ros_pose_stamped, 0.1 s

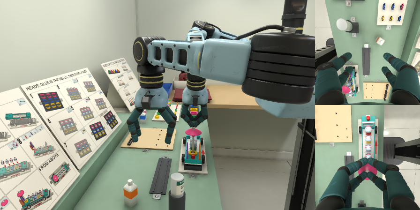R 346 46 170, 2 -26 -96, -100 -2 -1, 0, tips 18 -6 131, 19 7 131, -19 5 129, -19 -7 130. L 453 259 201, 0 0 -100, 100 2 0, 69, tips 19 43 131, 19 -43 131, -19 -43 131, -19 43 131. Base. Camera 345 814 450, 16 -95 -28, -99 -16 -1
right_pose: {position: {x: 0.3455, y: 0.0461, z: 0.1702}, orientation: {x: 0.706, y: -0.695, z: 0.100, w: 0.088}}
right_gripper: {position: 0.0000}
right_thumb: {thumb_x: 0.0185, thumb_y: -0.0059, thumb_z: 0.1309}
right_index: {index_x: 0.0186, index_y: 0.0069, index_z: 0.1309}
right_middle: {middle_x: -0.0186, middle_y: 0.0054, middle_z: 0.1295}
right_ring: {ring_x: -0.0186, ring_y: -0.0074, ring_z: 0.1301}
left_pose: {position: {x: 0.4528, y: 0.2588, z: 0.2013}, orientation: {x: 0.701, y: 0.714, z: -0.001, w: 0.001}}
left_gripper: {position: 0.0694}
left_thumb: {thumb_x: 0.0186, thumb_y: 0.0430, thumb_z: 0.1308}
left_index: {index_x: 0.0186, index_y: -0.0426, index_z: 0.1309}
left_middle: {middle_x: -0.0186, middle_y: -0.0428, middle_z: 0.1308}
left_ring: {ring_x: -0.0186, ring_y: 0.0429, ring_z: 0.1310}
base: {forward: 0.0000, left: 0.0000, turn_left: 0.000}

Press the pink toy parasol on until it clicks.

right_pose: {position: {x: 0.3457, y: 0.0463, z: 0.1716}, orientation: {x: 0.706, y: -0.695, z: 0.103, w: 0.091}}
right_thumb: {thumb_x: 0.0185, thumb_y: -0.0033, thumb_z: 0.1299}
right_index: {index_x: 0.0186, index_y: 0.0028, index_z: 0.1291}
right_middle: {middle_x: -0.0186, middle_y: 0.0041, middle_z: 0.1292}
right_ring: {ring_x: -0.0186, ring_y: -0.0041, ring_z: 0.1291}
left_pose: {position: {x: 0.4532, y: 0.2589, z: 0.2014}, orientation: {x: 0.700, y: 0.714, z: -0.001, w: 0.000}}
left_gripper: {position: 0.0695}
left_index: {index_x: 0.0186, index_y: -0.0424, index_z: 0.1309}
left_middle: {middle_x: -0.0186, middle_y: -0.0430, middle_z: 0.1307}
left_ring: {ring_x: -0.0186, ring_y: 0.0432, ring_z: 0.1310}
base: {forward: 0.0000, left: 0.0001, turn_left: 0.000}
